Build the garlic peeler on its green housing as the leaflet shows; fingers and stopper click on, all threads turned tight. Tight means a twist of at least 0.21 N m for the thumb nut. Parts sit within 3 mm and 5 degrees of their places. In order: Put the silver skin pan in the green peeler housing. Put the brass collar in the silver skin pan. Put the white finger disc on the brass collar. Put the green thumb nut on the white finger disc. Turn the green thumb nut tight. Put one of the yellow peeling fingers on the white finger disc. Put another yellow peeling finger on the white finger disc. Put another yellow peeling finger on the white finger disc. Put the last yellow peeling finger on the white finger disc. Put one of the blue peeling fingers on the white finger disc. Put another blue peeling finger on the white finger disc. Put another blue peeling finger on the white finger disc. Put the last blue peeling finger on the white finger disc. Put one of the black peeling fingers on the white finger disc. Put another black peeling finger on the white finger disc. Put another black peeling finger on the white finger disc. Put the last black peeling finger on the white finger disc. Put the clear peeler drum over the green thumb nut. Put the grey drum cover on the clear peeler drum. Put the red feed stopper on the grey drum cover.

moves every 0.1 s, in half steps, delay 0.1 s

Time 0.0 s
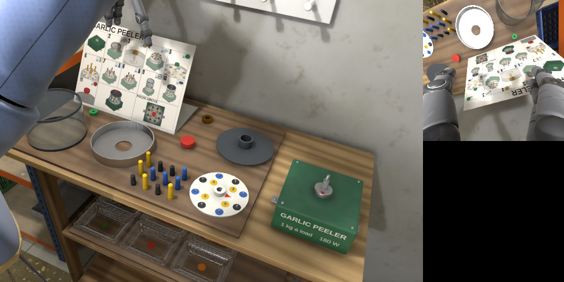C540 R446606503500600500430500571152t500408677i515590678m485590678e489498402

R497498501
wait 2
Re502500505
hold
R496500500e505498507
Re507496508
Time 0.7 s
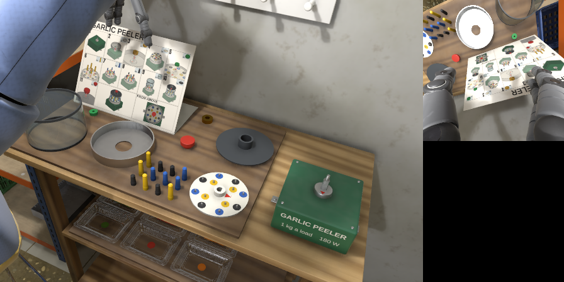C540 R446606503500600500430500571152t500408677i515590678m485590678e489498403

Re509494509
Re509494509
Re509492509
Re509492509
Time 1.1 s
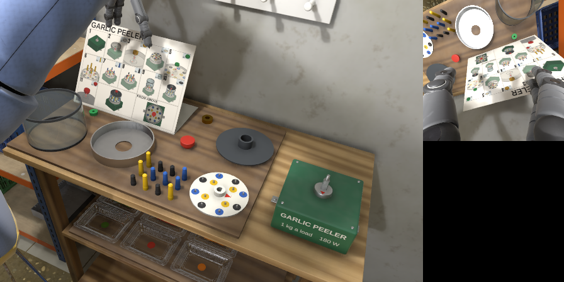C540 R446606503500600500430500571152t500408677i515590678m485590678e490496404

Re510492512
Re510490512
Re510488512
Re511488513
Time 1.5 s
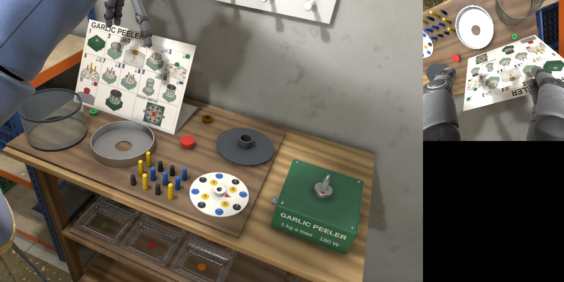C540 R446606503500600500430500571152t500408677i515590678m485590678e492493406

Re511486513
Re510486515
Re510486515
Re510486515
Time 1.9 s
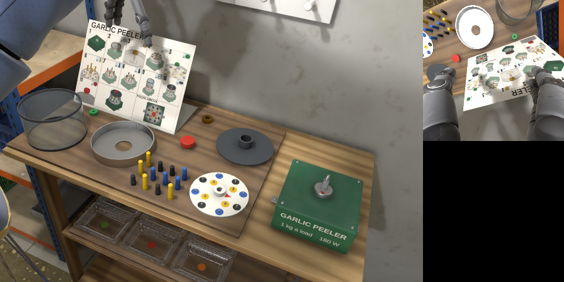C540 R446606503500600500430500571152t500408677i515590678m485590678e494489408

Re510486515
Re510486515
Re510486515
Re508486515
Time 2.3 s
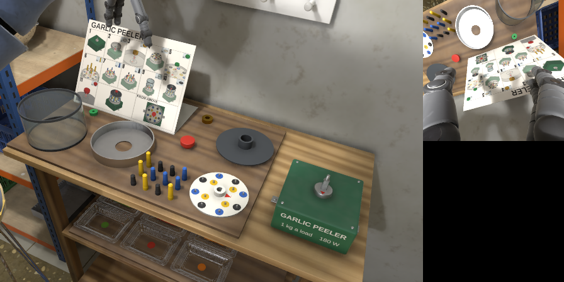C540 R446606503500600500430500571152t500408677i515590678m485590678e496485411

Re508486515
Re508488515
Re509488514
Re507488513
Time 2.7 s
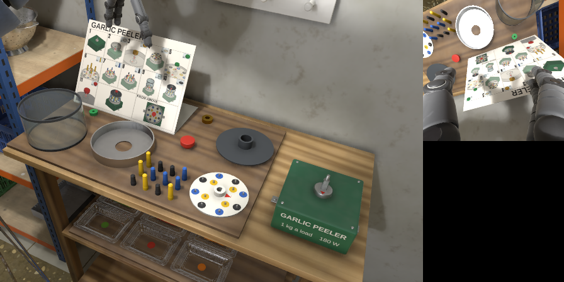C540 R446606503500600499430500571152t500408677i515590678m485590678e497481413

Re507488513
Re506488514
Re506486514
Re506488514
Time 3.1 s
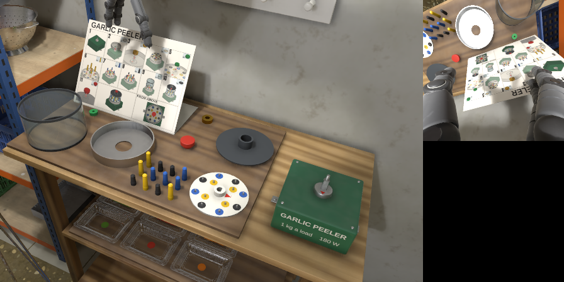C540 R446606503500600500430500571152t500408677i515590678m485590678e499478416

Re506488514
Re504488514
Re505488512
Re505490512
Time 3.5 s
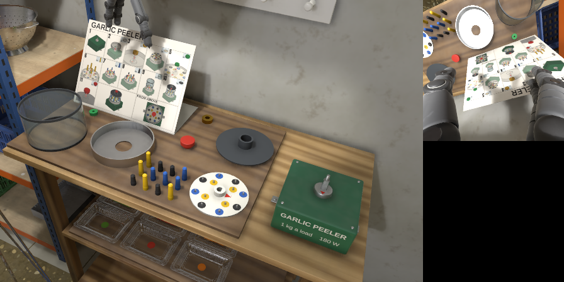C540 R446606503500600499430500571152t500408677i515590678m485590678e499474419

Re504488514
Re504488514
Re502490513
Re502492510
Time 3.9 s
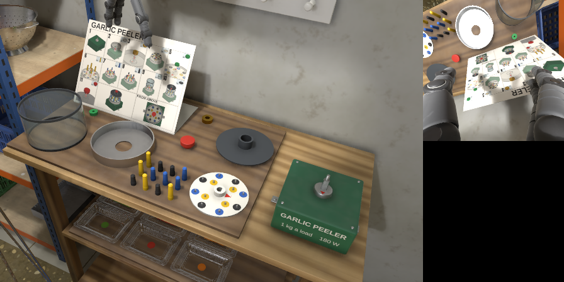C540 R446606503500600500430500571152t500408677i515590678m485590678e500471421

Re502494508
Re502494508
R498496499e502496508
Re502498505
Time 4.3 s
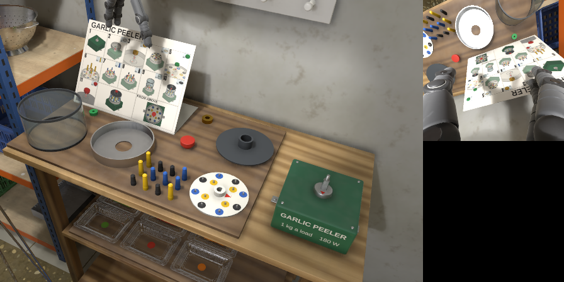C540 R446606503500600500430500571152t500408677i515590678m485590678e500468423

Re502498505
hold
R496496500
Re500502504
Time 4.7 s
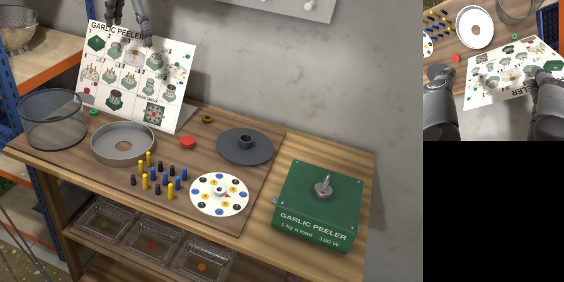C540 R446606502500600500430500571152t500408677i515590678m485590678e501467424

hold
hold
hold
hold
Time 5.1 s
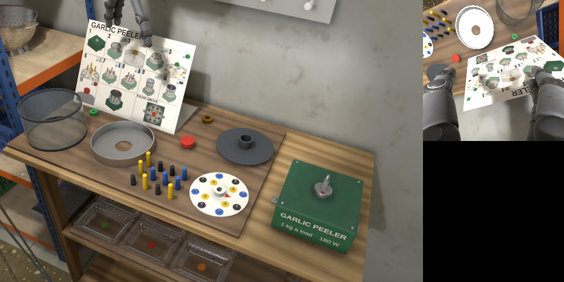C540 R446606502500600500430500571152t500408677i515590678m485590678e501467424

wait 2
Rt500497498i500504498m500504498
Rt500488493i500512494m500512494
Rt500479486i500521487m500521487
Rt500477482i500524484m500524484
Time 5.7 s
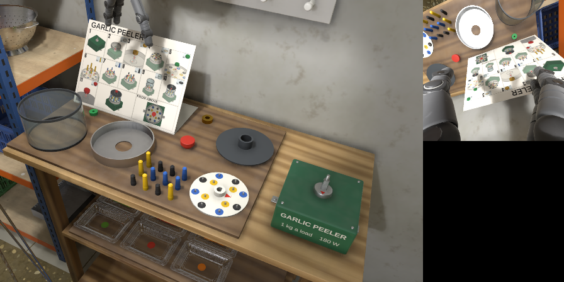C540 R446606502500600500430500571152t500402673i515597675m485597675e501466424

Rt500483486i500518487m500518487
Rt500491492
hold
hold
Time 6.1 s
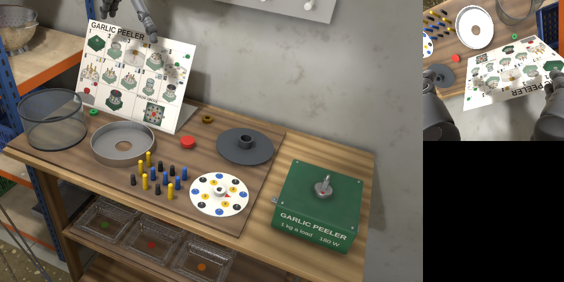C540 R446606502500600500430500571152t500381657i515617661m485617661e501466424

R498496492500506500500
R496498482500510500500
R495528468500512500500
R494562456500514500500
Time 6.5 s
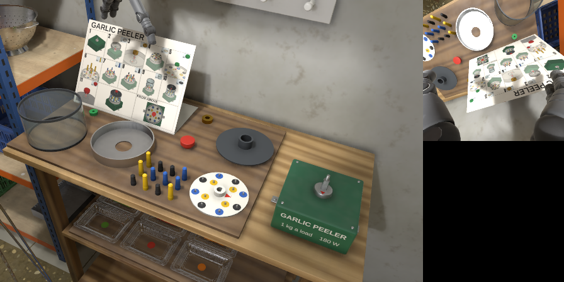C540 R446606500500600500433500575152t500381657i515618660m485618660e502467423

R496582448500514500500e523556499
R496588448501514498500
R494590447501514498500
R494592447500514500500
